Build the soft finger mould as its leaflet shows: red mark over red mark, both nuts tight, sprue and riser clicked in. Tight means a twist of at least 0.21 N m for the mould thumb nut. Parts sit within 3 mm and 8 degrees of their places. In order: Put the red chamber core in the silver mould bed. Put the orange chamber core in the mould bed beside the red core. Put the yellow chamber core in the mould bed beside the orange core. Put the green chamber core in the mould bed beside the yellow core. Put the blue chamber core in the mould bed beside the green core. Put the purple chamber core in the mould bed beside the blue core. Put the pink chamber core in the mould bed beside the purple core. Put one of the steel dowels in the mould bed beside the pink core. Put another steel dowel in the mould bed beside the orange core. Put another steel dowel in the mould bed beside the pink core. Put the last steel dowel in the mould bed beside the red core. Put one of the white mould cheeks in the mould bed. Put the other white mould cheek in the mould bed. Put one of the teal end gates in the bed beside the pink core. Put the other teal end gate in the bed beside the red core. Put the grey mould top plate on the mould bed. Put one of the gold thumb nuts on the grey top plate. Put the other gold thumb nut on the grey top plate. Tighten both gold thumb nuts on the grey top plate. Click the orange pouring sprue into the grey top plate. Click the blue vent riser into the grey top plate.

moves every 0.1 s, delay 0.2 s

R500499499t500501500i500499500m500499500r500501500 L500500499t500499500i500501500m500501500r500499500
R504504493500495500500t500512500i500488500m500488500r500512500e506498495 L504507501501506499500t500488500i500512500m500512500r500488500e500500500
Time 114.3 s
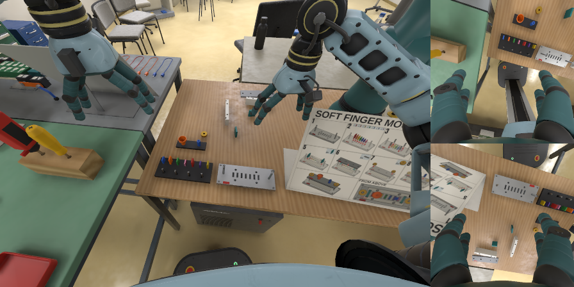C553 R546575334500600500401500487112t519434631i519566631m481566631r481434631e604552297 L451554317500600500599500514112t519566631i519434631m481434631r481566631e397532275

R510511485500486500500e517495485 L510518504501517497500e499500499
R519519474500476500500t500511499i500489499m500489499r500511499e529493472 L517532508502529494500t500489500i500511500m500511500r500489500e498502499
R526526465500468500500t500511499i500490499m500490499r500510499e535497462 L523543512503539492500t500489500i500511500m500511500r500489500e500512504
R530530459500463500500t500512500i500489500m500489500r500511500 L527550514503546491500t500489500i500511500m500511500r500489500e502523509
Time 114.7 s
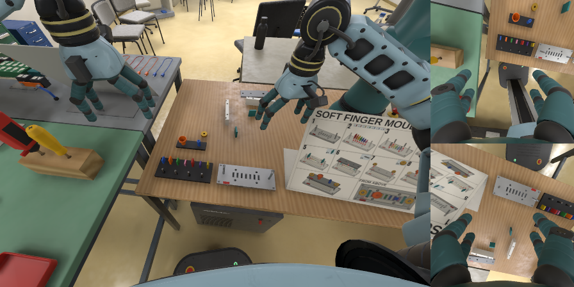C553 R548577331500600500403500477094t519445631i519556632m481556632r481444632e607552294 L454559318502600500600498501095t519555631i519444631m481444631r481556631e397532275

R531532457499460500500t500513500i500488500m500488500r500512500 L528553515504549490500t500489500i500511500m500511500r500489500e506529513
R528529460499463500500t500513500i500488500m500488500r500512500 L529554516505549490500t500489500i500511500m500511500r500489500
R524525466499468500500t500510500i500488500m500488500r500512500 L528555516507549490500t500489500i500511500m500511500r500489500
R516517476499478500500t500505500i500495500m500495500r500505500 L528555515509549490500t500489500i500511500m500511500r500489500
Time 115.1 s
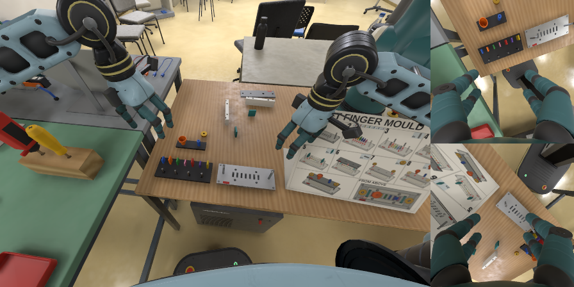C553 R558588317500600501423501436068t519460631i519543631m481543631r481457631e619551279 L463576324513599499585489448070t519542631i519456631m481456631r481544631e397538278

R508508487t500503500i500495500m500495500r500505500 L528555515511548489500t500488500i500512500m500512500r500488500
Rt500503500i500496500m500496500r500504500 L528555515512548488500t500489500i500512500m500512500r500488500
Rt500509499i500486498m500486498r500514498 L528555516512547488500t500494500i500511500m500511500r500489500
Rt500504499i500494499m500494499r500506499 L524549514511540490500t500496499i500506499m500506499r500494499
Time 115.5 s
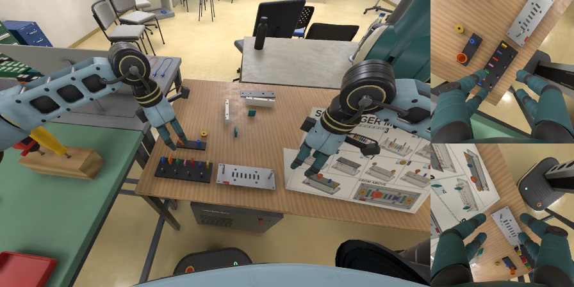C553 R563594310500600500441500419052t519467631i519535631m481535631r481465631e625550266 L474596330524597498539488408043t519528632i519469632m481469632r481531632e401549283

Rt500498500i500501500m500501500r500499500 L518541510509530493500t500496499i500504499m500504499r500496499
L510527504506518495500t500499500
Rt500496501 L504514501504509497500i500501500m500501500r500499500
hold
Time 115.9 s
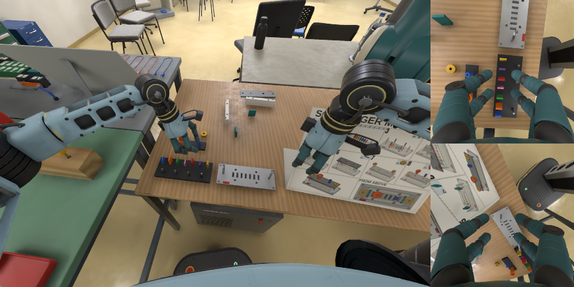C553 R564594310500600500441500419043t519471631i519529631m481529631r481471631e625550266 L482612335533594495492497400028t519521631i519477631m481477631r481523631e407560285

hold
hold
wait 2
R499499498
L499499498
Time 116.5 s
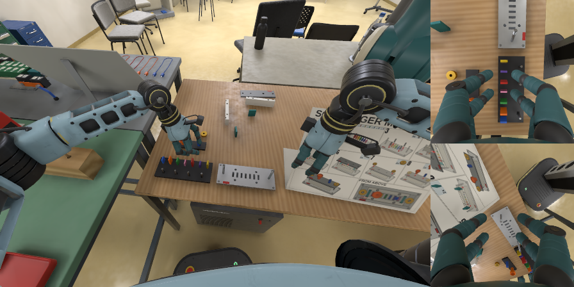C553 R564594310500600500441500419048t519468631i519532631m481532631r481468631e625550266 L483615335534594496488500401028t519522631i519478631m481478631r481522631e407562285

hold
hold
hold
L501511498
L502523496
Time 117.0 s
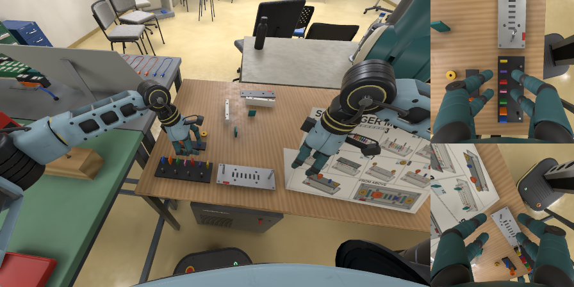C553 R563594309500600500441500419048t519468631i519532631m481532631r481468631e625550266 L483615335534594496488500401028t519522631i519478631m481478631r481522631e407562285

L503532496
L502531496
L501522497
hold
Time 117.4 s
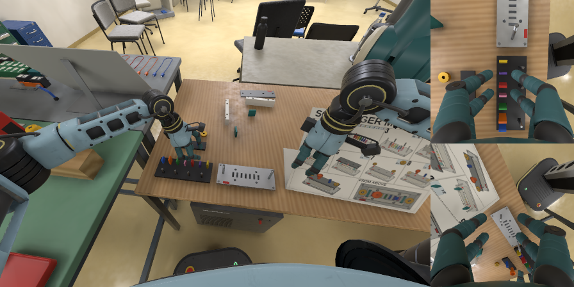C553 R563594309500600500441500419048t519468631i519532631m481532631r481468631e625550266 L484623334534594495488500401028t519522631i519478631m481478631r481522631e408565285

L500502498
hold
hold
L500504499
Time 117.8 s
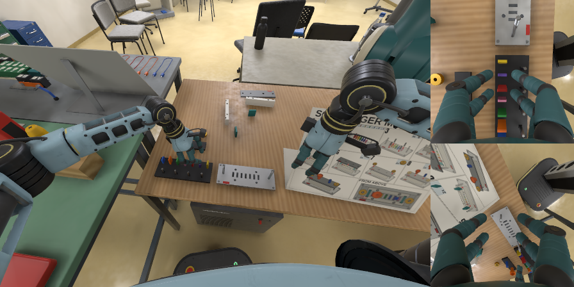C553 R563594309500600500441500419048t519468631i519532631m481532631r481468631e625550266 L484627334534594496488500401028t519522631i519478631m481478631r481522631e409567285

L500509500
L500511499
L499511499t500495500i500505500m500505500r500495500
L499510499
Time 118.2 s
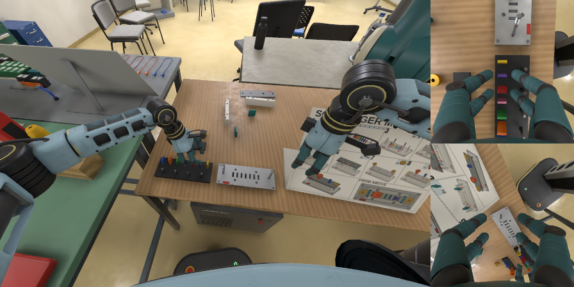C553 R563594309500600500441500419048t519468631i519532631m481532631r481468631e625550266 L484629334534594496488500401028t519522631i519478631m481478631r481522631e409568285

L499509499t500494500i500505500m500505500r500495500
L499506499t500498500i500501500m500501500r500499500
Lt500493498i500509497m500509497r500491497
Lt500489495i500517493m500518493r500482493
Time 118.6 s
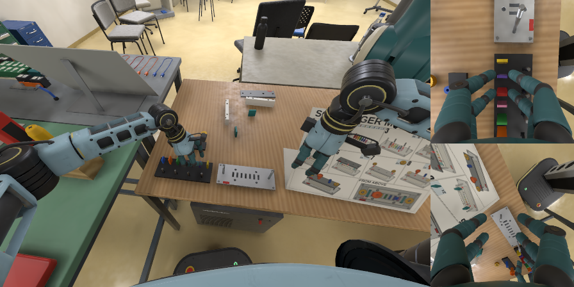C553 R563594309500600500441500419048t519468631i519532631m481532631r481468631e625550266 L484633334534594496488500401018t519517631i519483631m481482631r481518631e409570285

Lt500487494i500520491m500521491r500479491
Lt500493497i500512495m500517493r500483493
L500498499t500508504i500490505m500500501r500500501
L501488499
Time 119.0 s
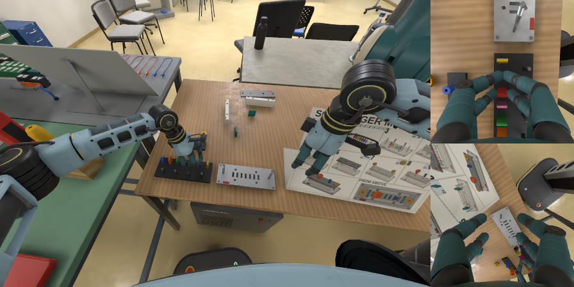C553 R563594309500600500441500419048t519468631i519532631m481532631r481468631e625550266 L484633334534594496488500401000t519507627i519495626m481485630r481515630e409570285

L505478498m500501501r500499501
L517470494
L532469489m500503500r500497500
L545468486m500503499r500497499
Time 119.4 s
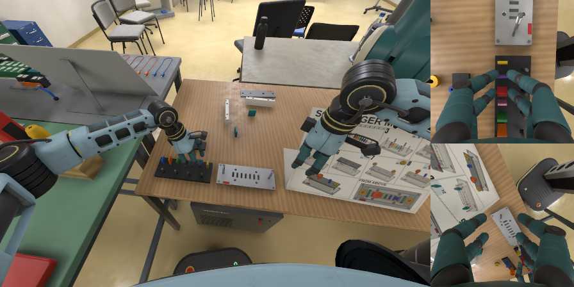C553 R563594309500600500441500419048t519468631i519532631m481532631r481468631e625550266 L485628334534594496488500401012t519515631i519486631m481483632r481517632e409569285

L553469484
L556470483500500500500m500504499r500496499
L556473483m500504499r500496499
L554484483500500500500
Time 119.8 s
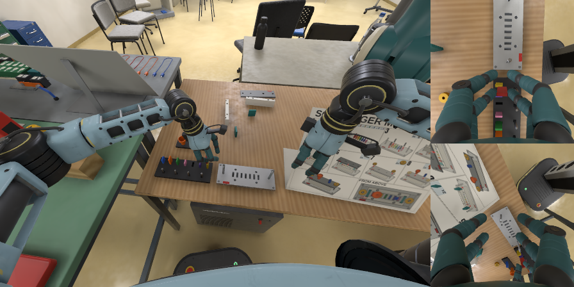C553 R563594309500600500441500419048t519468631i519532631m481532631r481468631e625550266 L501617329534594496488500401014t519515631i519485631m481483632r481517632e416565290

L549498485m500504498r500496498
L534520489m500505498r500495498
L517537493
L505544497m500505498
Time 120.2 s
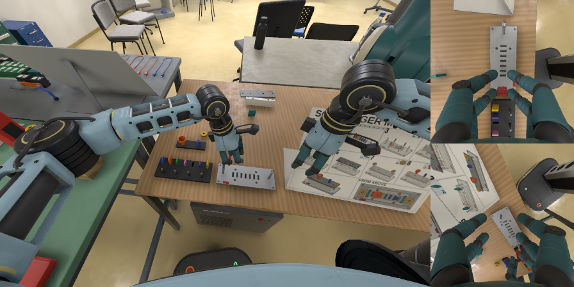C553 R563594309500600500441500419048t519468631i519532631m481532631r481468631e625550266 L520613324533594495488500401014t519515631i519485631m481484632r481516632e430562295

L500541498r500495498
L499527499
Lm500506498r500494498
hold
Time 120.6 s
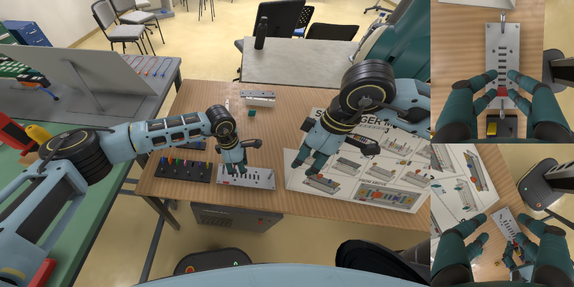C553 R563594309500600500441500419048t519468631i519532631m481532631r481468631e625550266 L523627323534594495488499401014t519515631i519485631m481484631r481516631e435568294

L498500499
hold
hold
Lm500507498r500493498
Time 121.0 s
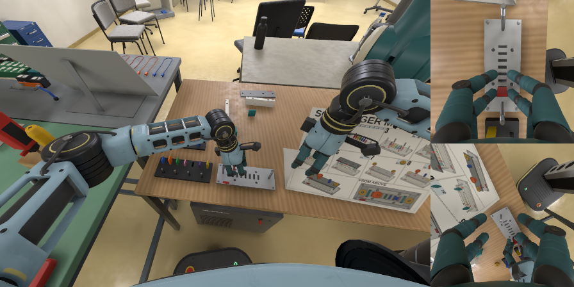C553 R563594309500600500441500419048t519468631i519532631m481532631r481468631e625550266 L523629323534594496488500401014t519515631i519485631m481484631r481516631e435570294

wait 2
L499500498500500499500
L499502498500500498500
L500504499m500508498r500492498
L500505499
L500506499m500508497r500492497
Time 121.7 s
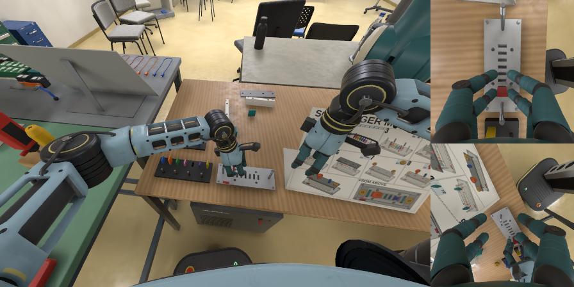C553 R563594309500600500441500419048t519468631i519532631m481532631r481468631e625550266 L523630323535594496488500401014t519515631i519485631m481484631r481516631e435570293

L499506499
L499505499
L499504499
Lm500509497
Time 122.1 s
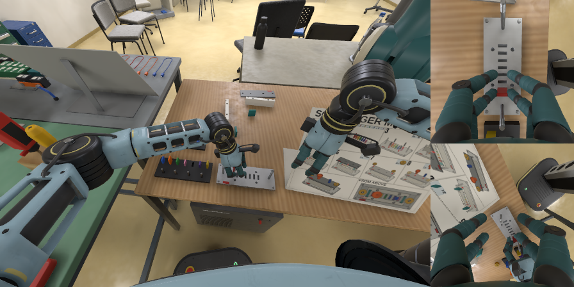C553 R563594309500600500441500419048t519468631i519532631m481532631r481468631e625550266 L523632323535593496488500401014t519515631i519485631m481484631r481516631e435571293

Lr500491497
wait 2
Lt500509500i500491500m500499498r500501498
Lm500498498r500503498
Lm500497498r500504498
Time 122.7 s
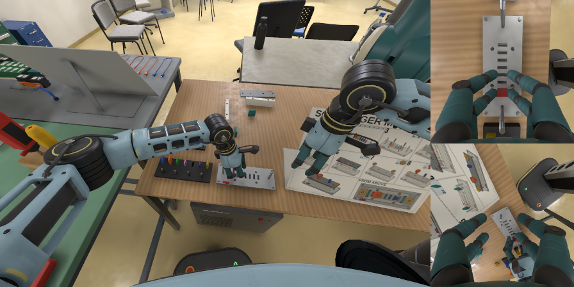C553 R563594309500600500441500419048t519468631i519532631m481532631r481468631e625550266 L523633323535593496488500401014t519515631i519485631m481484631r481516631e435572293

Lm500496499r500504499
Lm500495501r500505501
Lm500495502
hold
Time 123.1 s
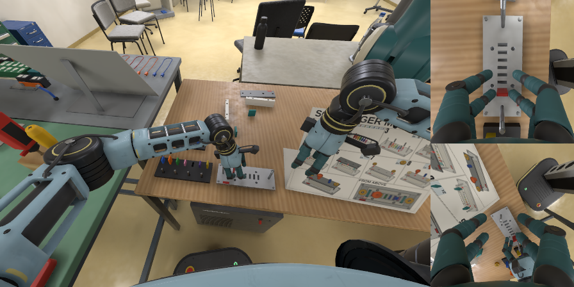C553 R563594309500600500441500419048t519468631i519532631m481532631r481468631e625550266 L523633323535593496488500401031t519524631i519477631m481481629r481520629e435572293

Lr500502501
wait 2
L499489499
L496478499t500499500i500502500m500501500r500499500
L485469502t500495498i500507498m500507498r500494498
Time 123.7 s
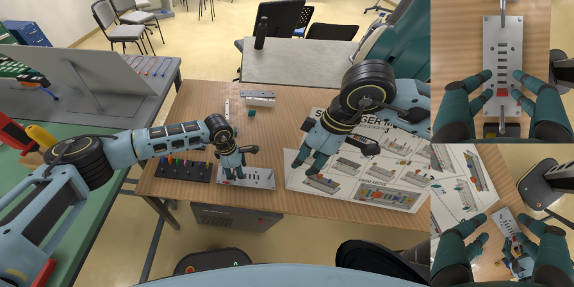C553 R563594309500600500441500419048t519468631i519532631m481532631r481468631e625550266 L523633323535593496488500401032t519524631i519476631m481476631r481524631e435572293

L472469505t500499500i500501500m500501500r500499500
L457479509t500499500r500499500
L447491511m500498501r500501501
L442499512i500499500
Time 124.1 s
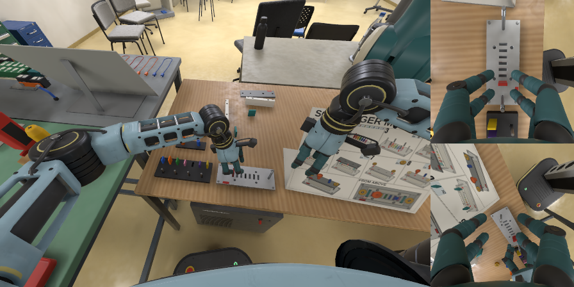C553 R563594309500600500441500419048t519468631i519532631m481532631r481468631e625550266 L519624324535593496488500401025t519521630i519480630m481480630r481521630e430568293

L441502512499500501500
L441503512
L441503512
L440503512500500501500
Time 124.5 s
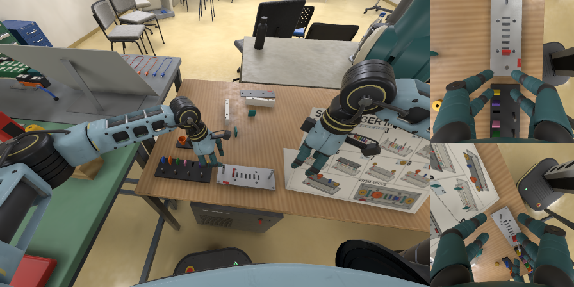C553 R563594309500600500441500419048t519468631i519532631m481532631r481468631e625550266 L500622328536593496488500401027t519522631i519478631m481478631r481522631e416566289

L441503512
L441503512
L445504511500500501500
L457509508
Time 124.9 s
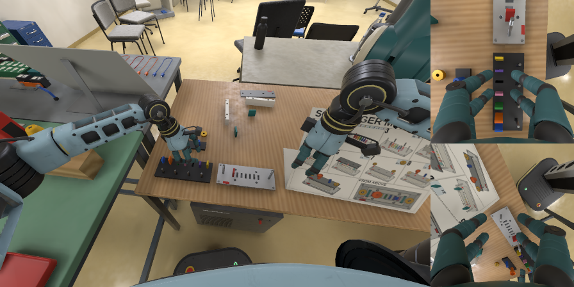C553 R563594309500600500441500419048t519468631i519532631m481532631r481468631e625550266 L479623333535594496488500401027t519522631i519478631m481478631r481522631e404566282

L473513504
L487511502
hold
hold
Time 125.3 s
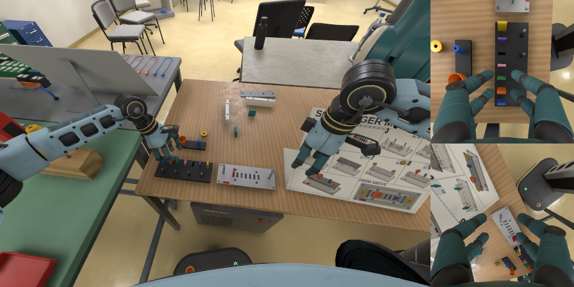C553 R564594309500600500441500419048t519468631i519532631m481532631r481468631e625550266 L463626336535594496488500401027t519522631i519478631m481478631r481522631e398566277

hold
hold
hold
L500504498
L500508498
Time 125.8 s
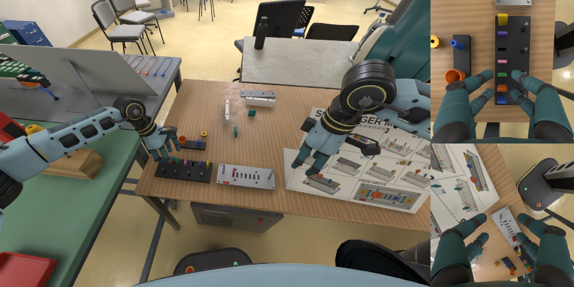C553 R563594309500600500441500419048t519468631i519532631m481532631r481468631e625550266 L462628337534594496488500401027t519522631i519478631m481478631r481522631e398566277

L500511498500501500500
L500511499t500495500i500505500m500506500r500495500
L499510499
L499509499t500495500m500506500r500495500
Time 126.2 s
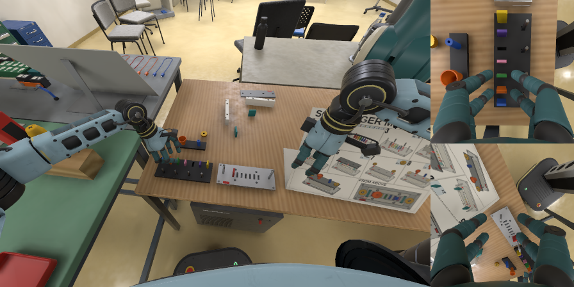C553 R563594309500600500441500419048t519468631i519532631m481532631r481468631e625550266 L462630336534594495487500401027t519522631i519478631m481478631r481522631e398567277

L499506499t500499500i500501500m500502500r500498500
Lt500495498i500508497m500509496r500491497
Lt500490496i500516494m500517493r500483493
Lt500488495i500519492m500521491r500480491
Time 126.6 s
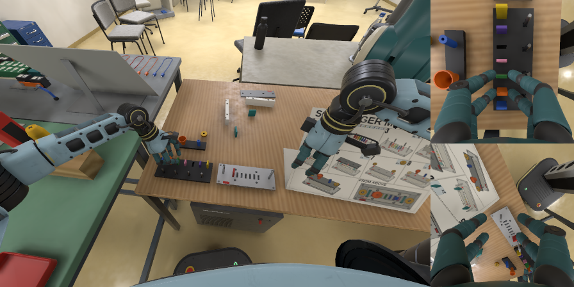C553 R563594309500600500441500419048t519468631i519532631m481532631r481468631e625550266 L462634336534594495487500401018t519516631i519483631m481483632r481517631e399569277

Li500513495m500519492
L500498499t500507504i500490505m500500501r500499501
L502489497t500507504
L506479493
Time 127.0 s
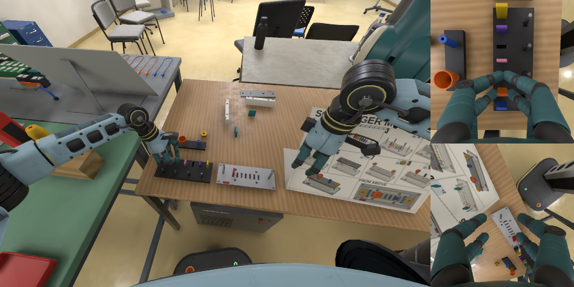C553 R563594309500600500441500419048t519468631i519532631m481532631r481468631e625550266 L462634336534594495487500401000t519508627i519495626m481485630r481516630e399569277

L516470483
L527467473t500501500r500497499
L539467468500500500500m500503499
L546471469
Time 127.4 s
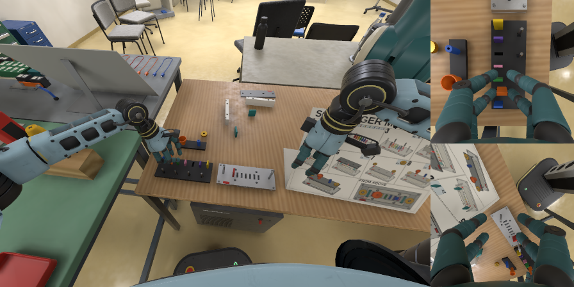C553 R563594309500600500441500419048t519468631i519532631m481532631r481468631e625550266 L465626333534594496487500401013t519514631i519485631m481483632r481517632e398567277

L553476473m500504499r500497499e519492518
L558481477r500496499e527493523
L561486481
L562490485m500505498
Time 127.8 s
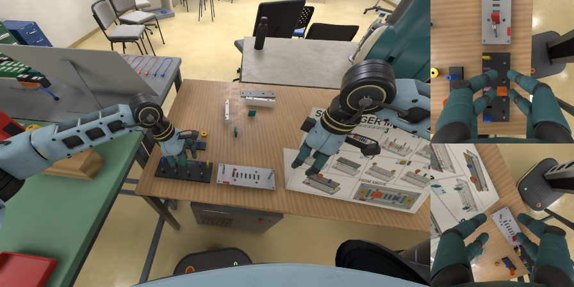C553 R563594310500600500441500419048t519468631i519532631m481532631r481468631e625550266 L482616323533594496487500401014t519515631i519485631m481483632r481516632e400564280

L563495489
L563500494
L561509501m500505498r500495498
L557518508
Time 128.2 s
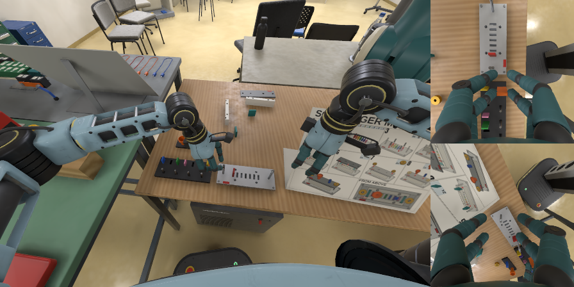C553 R563594310500600500441500419048t519468631i519532631m481532631r481468631e625550266 L505613318533594495487500401014t519515631i519485631m481484631r481517632e414562289

L545526511
L532530509r500494498
L517532506m500506498
L507529503
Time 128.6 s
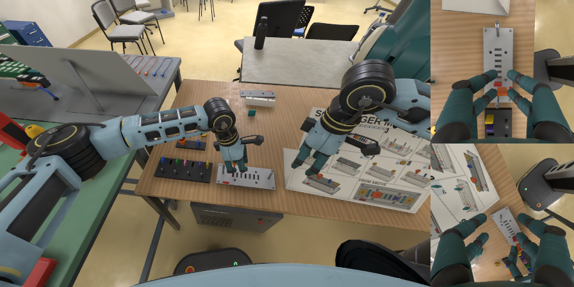C553 R563594309500600500441500419048t519468631i519532631m481532631r481468631e625550266 L524620321533594494487499401014t519515631i519485631m481484631r481516631e433565294

L501520501
Lr500493498
Lm500507498
hold
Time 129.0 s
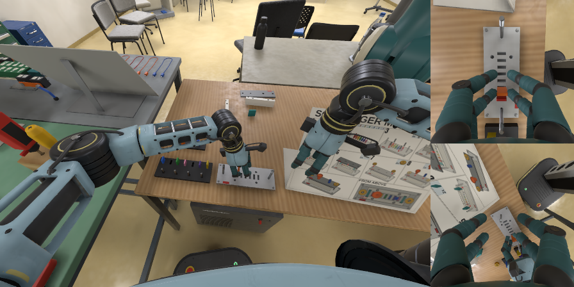C553 R563594309500600500441500419048t519468631i519532631m481532631r481468631e625550266 L527629322534594495487500401014t519515631i519485631m481484631r481516631e439569294

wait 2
L498500500498500500500r500493497
L498501500497499500500m500508498r500492497
L499502500497499500500
L499503500498500500500
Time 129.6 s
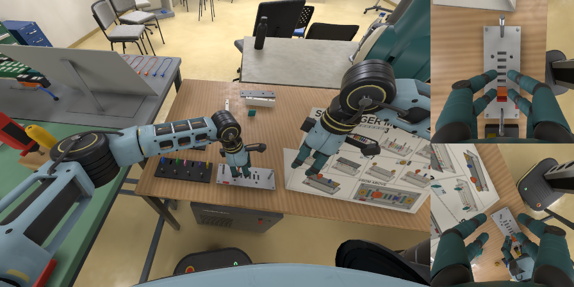C553 R563594309500600500441500419048t519468631i519532631m481532631r481468631e625550266 L527630322534594495487499401014t519515631i519485631m481484631r481516631e439570294

L499504500
L499505499
L499505499m500509497
L499506499
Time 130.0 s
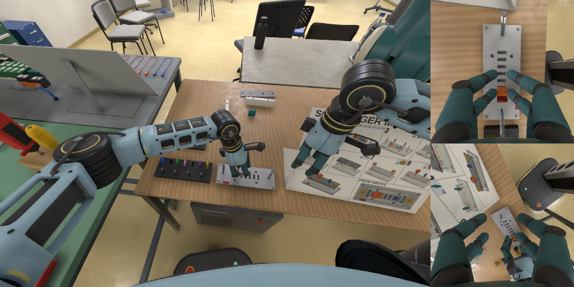C553 R563594309500600500441500419048t519468631i519532631m481532631r481468631e625550266 L527631323534594492488496401014t519515631i519485631m481484632r481516631e440571294

L499506499
Lr500492498
L499502499
Lm500510497
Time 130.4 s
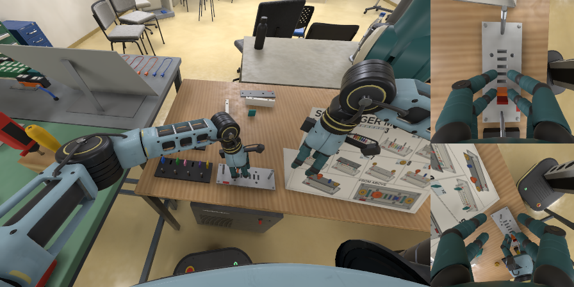C553 R563594309500600500441500419048t519468631i519532631m481532631r481468631e625550266 L527633322534594492487496401014t519515631i519485631m481484632r481516631e440572293

Lr500491497
Lm500509497r500490497
hold
Lt500509500i500491500m500499497r500500497
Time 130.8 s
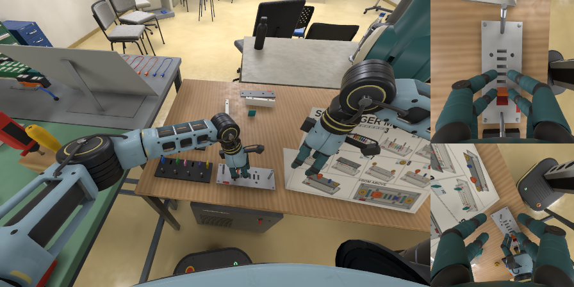C553 R563594310500600500441500419048t519468631i519532631m481532631r481468631e625550266 L527634323534594492487496401014t519515631i519485631m481485631r481516632e440572293

Lm500497497r500501497
Lm500496498r500502498
Lm500496499r500503499
Lm500495501r500505501
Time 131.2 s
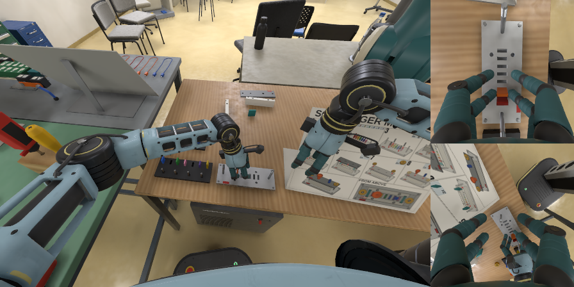C553 R563594310500600500441500419048t519468631i519532631m481532631r481468631e625550266 L527634323534594492487496401028t519523631i519478631m481482629r481518630e440572293

Lm500495502r500505502
hold
hold
hold
